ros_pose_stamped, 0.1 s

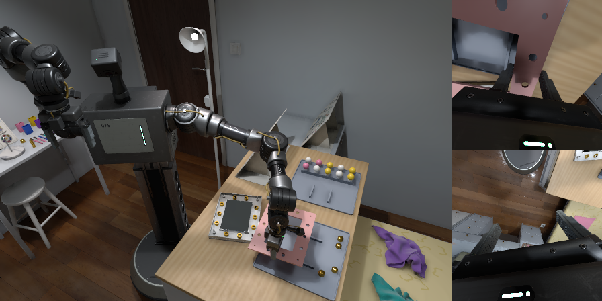R 383 -51 612, 0 0 -100, 0 100 0, 110. L 436 600 100, 1 0 -100, 91 -41 1, 51. Base. Camera 1128 472 1100, -81 -5 -59, -1 100 -6
right_pose: {position: {x: 0.3831, y: -0.0510, z: 0.6121}, orientation: {x: 0.000, y: -1.000, z: 0.000, w: 0.000}}
right_gripper: {position: 0.1100}
left_pose: {position: {x: 0.4364, y: 0.6002, z: 0.0996}, orientation: {x: 0.840, y: 0.543, z: 0.003, w: 0.001}}
left_gripper: {position: 0.0507}
base: {forward: 0.0000, left: 0.0000, turn_left: 0.000}

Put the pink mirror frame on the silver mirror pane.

right_pose: {position: {x: 0.3833, y: -0.0508, z: 0.6120}, orientation: {x: 0.000, y: -1.000, z: 0.000, w: 0.000}}
left_pose: {position: {x: 0.4154, y: 0.5524, z: 0.1043}, orientation: {x: 0.823, y: 0.569, z: -0.001, w: 0.000}}
left_gripper: {position: 0.0406}
